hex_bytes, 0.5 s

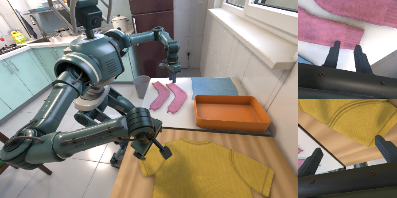R -43 447 293, 5 94 33, -58 29 -76, 110. L 102 460 761, -1 100 1, -39 -1 92, 30. Base. Camera 1269, -7 62 78, 99 12 0

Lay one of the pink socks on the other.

7913029E97DF71D82C000800800800800800800BA3800800800
